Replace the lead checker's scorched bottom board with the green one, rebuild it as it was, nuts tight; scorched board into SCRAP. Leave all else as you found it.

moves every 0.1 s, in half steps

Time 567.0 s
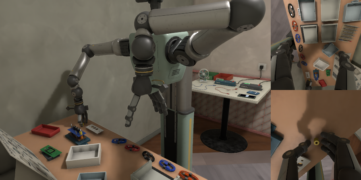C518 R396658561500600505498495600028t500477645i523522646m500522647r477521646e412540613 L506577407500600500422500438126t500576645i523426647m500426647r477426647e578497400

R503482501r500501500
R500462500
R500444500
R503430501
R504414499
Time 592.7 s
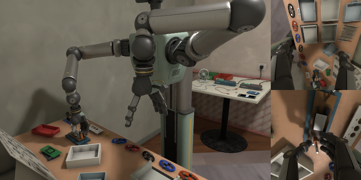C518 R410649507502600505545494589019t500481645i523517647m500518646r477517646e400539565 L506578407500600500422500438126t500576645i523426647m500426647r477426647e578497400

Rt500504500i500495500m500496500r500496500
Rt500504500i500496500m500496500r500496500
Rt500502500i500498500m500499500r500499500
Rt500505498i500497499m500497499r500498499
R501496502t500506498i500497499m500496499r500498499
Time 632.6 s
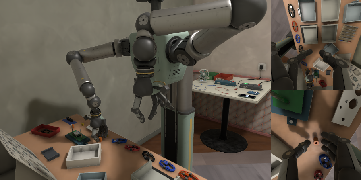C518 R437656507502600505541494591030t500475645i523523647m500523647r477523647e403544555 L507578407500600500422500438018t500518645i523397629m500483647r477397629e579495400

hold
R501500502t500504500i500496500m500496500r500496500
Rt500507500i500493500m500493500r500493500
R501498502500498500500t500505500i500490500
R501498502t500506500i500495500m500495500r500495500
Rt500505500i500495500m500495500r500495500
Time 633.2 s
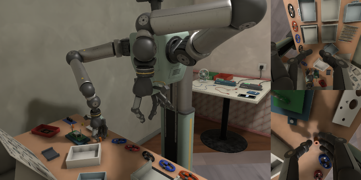C518 R437656507502600506540494591017t500481645i523515647m500516647r477516647e403544555 L507578407500600500422500438018t500518645i523397629m500483647r477397629e579495400

Rt500501500i500499500m500499500r500499500
Rt500504498i500497499m500497499r500498499
Rt500507497i500495498m500496498r500496498
R501490502t500508497
R501472502m500495499e496480501
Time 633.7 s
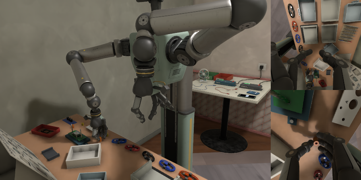C518 R437655507502600506540494591011t500486644i523510645m500515646r477512645e402544555 L507578407500600500422500438018t500518645i523397629m500483647r477397629e579495400

R501452502t500505499i500498500e495468504
R501438502t500504499r500499500e495460508
R498422501t500503499m500493497e494450513
R492410501499502498500i500499500m500492497e496440519 Le496502500
R473418502501502497500t500504499
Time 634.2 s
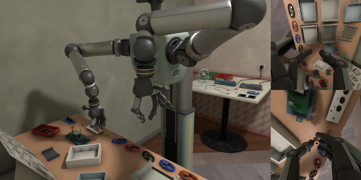C518 R437637507502600505540494591010t500487644i523508645m500515647r477510645e401531558 L507579407500600500422500438018t500518645i523397629m500483647r477397629e579496400

R440438500504502499500
R417464502506504498500
R406484502506506498500
R413496501506504498500
R430500501504504499500
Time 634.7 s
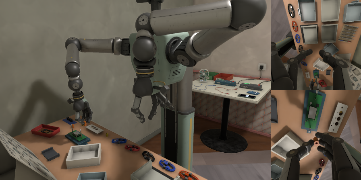C518 R418628507504600509543490590010t500487644i523508645m500515647r477510645e401525565 L506578407500600500422500438018t500518645i523397629m500483647r477397629e579496400

R458500501
R484500502
hold
hold
hold
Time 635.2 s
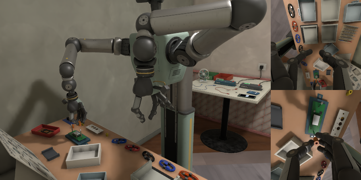C518 R410628507505599510545489589010t500487644i523508645m500515647r477510645e401525565 L507578407500600500422500438018t500518645i523397629m500483647r477397629e579496400

hold
hold
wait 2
R500514500502500499500
R498528501
R499526503502500499500
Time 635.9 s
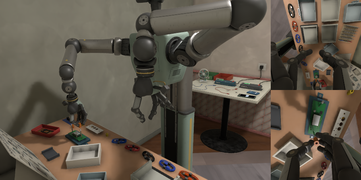C518 R410631507505599511544488589010t500487644i523508645m500515647r477510645e401527564 L507578407500600500422500438018t500518645i523397629m500483647r477397629e579496400

R499516503
R501510502
R501508502
hold
hold
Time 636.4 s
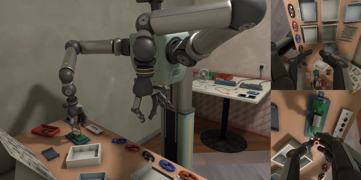C518 R410635507506599511544487589010t500487644i523508645m500515647r477510645e401528563 L507578407500600500422500438018t500518645i523397629m500483647r477397629e579496400

hold
R501514502
R501530502
R503540503
R501540504e501516485
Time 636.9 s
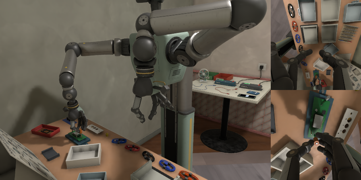C518 R410640507506599511545487589010t500487644i523508645m500515647r477510645e401532562 L507578407500600500422500438018t500518645i523397629m500483647r477397629e579496400

R501540504e501520485
R501534502e502520489
R501526502
R501516502
R501506502
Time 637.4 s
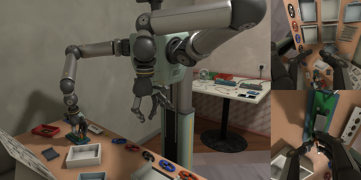C518 R410649507506599511544487589010t500487644i523508645m500515647r477510645e401536559 L506578407500600500422500438018t500518645i523397629m500483647r477397629e579496400

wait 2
Rt500502499m500496499
Rt500501500m500499500
Rt500499500i500501500m500501500r500501500
Rt500499500
Rt500499500i500502500m500501500r500502500
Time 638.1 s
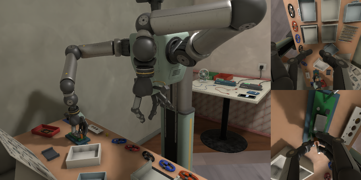C518 R410649507506599511545487589013t500485645i523508645m500516647r477511645e401536559 L507578407500600500422500438018t500518645i523397629m500483647r477397629e579496400

Rt500498500i500502500m500501500r500502500
Rt500495499i500506500m500505499r500506500
Rt500491500i500512501m500508500r500510501
Ri500511501m500506500
Ri500508501m500503500r500506501
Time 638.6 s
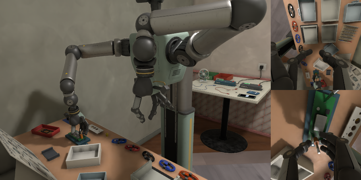C518 R410649507506599511545487589027t500478645i523519646m500523647r477520646e401536559 L506578407500600500422500438018t500518645i523397629m500483647r477397629e579496400

Ri500504501r500503501
Rr500502501
R501490502i500502500
R501472502
R501458502
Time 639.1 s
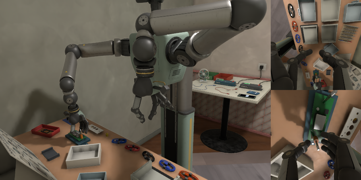C518 R410645507505599511545488589029t500476645i523522646m500523647r477522647e401534560 L506578407500600500422500438018t500518645i523397629m500483647r477397629e579496400

R501452502
R501452504
R501450502
R494448513500502500500
R481446535500506500500
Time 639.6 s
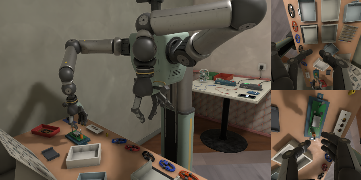C518 R409634508505599511545488588029t500476645i523523646m500523647r477522647e401527564 L507578407500600500422500438018t500518645i523397629m500483647r477397629e579496400

R467456558498510501500
R455478577496514501500
R448496588497516503500e508494587
R445500592497516503500
R448498587498516501500
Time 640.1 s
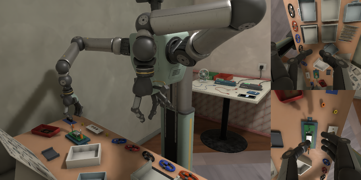C518 R395628530505600507557491582029t500476645i523523646m500523647r477522647e402524587 L506578407500600500422500438018t500518645i523397629m500483647r477397629e579496400

R448498587498516501500
R450504588497516503500
R452514587497516503500
R459536572499514503500
R473566547501508502500
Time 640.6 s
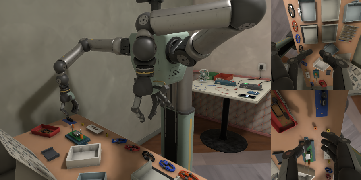C518 R382634551504600504568494573029t500476645i523523646m500523647r477522647e408528606 L507578408500600500422500438018t500518645i523397629m500483647r477397629e579496400

R488578524501504502500
R497568508
R501544502
R504518500
hold
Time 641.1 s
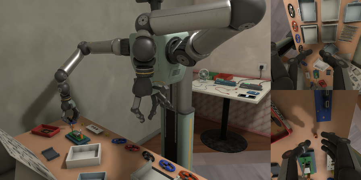C518 R381647553504600504569494572029t500476645i523523646m500523647r477522647e407534604 L506578407500600500422500438018t500518645i523397629m500483647r477397629e579496400

hold
hold
hold
hold
R502496499
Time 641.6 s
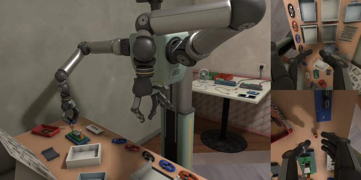C518 R381647553504600504569494572029t500476645i523523646m500523647r477522647e407534604 L506578407500600500422500438018t500518645i523397629m500483647r477397629e579496400

R502496499
hold
hold
R501512502
R501528504
R501534504
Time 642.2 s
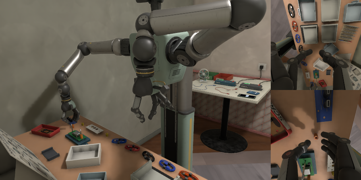C518 R381650553504600504569494572029t500476645i523523646m500523647r477522647e407535603 L506578407500600500422500438018t500518645i523397629m500483647r477397629e579496400

R501534502
R503526501
R503518501e501516497
hold
hold
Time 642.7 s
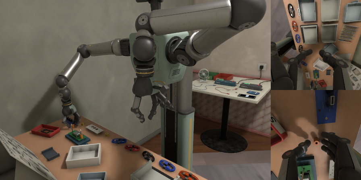C518 R381656553504600504569494572029t500476645i523523646m500523647r477522647e406539601 L506578407500600500422500438018t500518645i523397629m500483647r477397629e579496400

R502498499
hold
Rt500501500i500499500m500498500r500498500
Rt500505500i500495500m500495500r500495500
Rt500508500i500492500m500491500r500495500
Rt500505500i500490500m500495500r500495500
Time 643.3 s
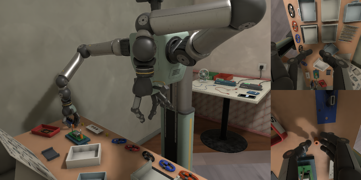C518 R381656553504600504569494572022t500479645i523519646m500519647r477519647e406539601 L506578407500600500422500438018t500518645i523397629m500483647r477397629e579496400

Rt500505500i500495500m500495500r500495500
Rt500505500i500496500m500496500r500495500
Rt500502500i500499500m500498500r500499500
Rt500505498i500497499m500496499r500497499
R503496501t500507497i500496498m500495498r500497498
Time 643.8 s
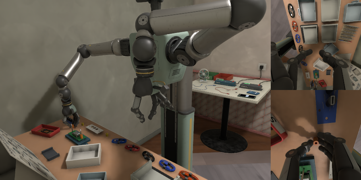C518 R381656553504600504569494572012t500484645i523513646m500514647r477514647e406539601 L506578407500600500422500438018t500518645i523397629m500483647r477397629e579496400

R503480501i500497499
R500462500i500498499m500494498r500498499
R500442500i500499500
R504428499t500504499
R504416494500498500500
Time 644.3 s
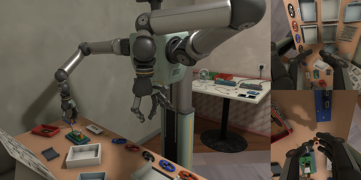C518 R381647553504600504569495572010t500487644i523510645m500515647r477511645e408534606 L506578407500600500422500438018t500518645i523397629m500483647r477397629e579496400

R506410483501494497500
R517428455503488497500
R527452425504480499500
R532476411506476498500e470480415
R533492408505474496500e471478402
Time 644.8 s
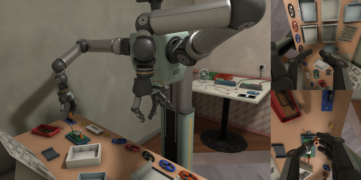C518 R385629541504600506560493579010t500487644i523509645m500515647r477511645e405528597 L506578407500600500422500438018t500518645i523397629m500483647r477397629e579496400

R528498423505478496500e478478410
R522498445503484497500e487484428
R513498472
hold
hold
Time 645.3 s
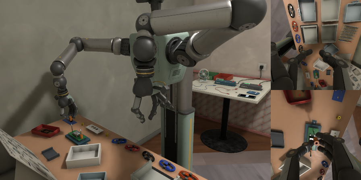C518 R391628526505599510548488587010t500487644i523509645m500515647r477511645e402525583 L507578407500600500422500438018t500518645i523397629m500483647r477397629e579496400

hold
R501500502500498500500
hold
R500506500
R497522499499500498500
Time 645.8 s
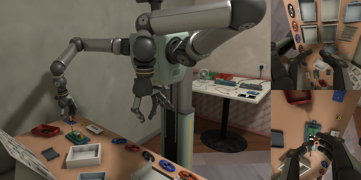C518 R390629526505599510547488587010t500487644i523509645m500515647r477511645e402525582 L506578407500600500422500438018t500518645i523397629m500483647r477397629e579496400

R498528501
R500520500i500499500m500492497r500499500
R502512499
R503508501
R501506504
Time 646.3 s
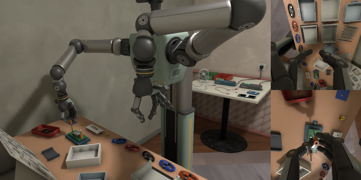C518 R390634525506599510547488587010t500486644i523509645m500514647r477510645e401528581 L506578407500600500422500438018t500518645i523397629m500483647r477397629e579496400

R501502502
hold
hold
hold
hold
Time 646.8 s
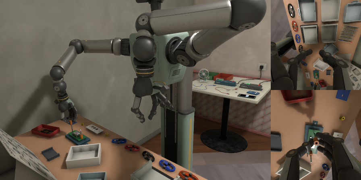C518 R390635525506599510547488587010t500486644i523508645m500514647r477510645e401528581 L506578407500600500422500438018t500518645i523397629m500483647r477397629e579496400

hold
R503498503
hold
hold
hold
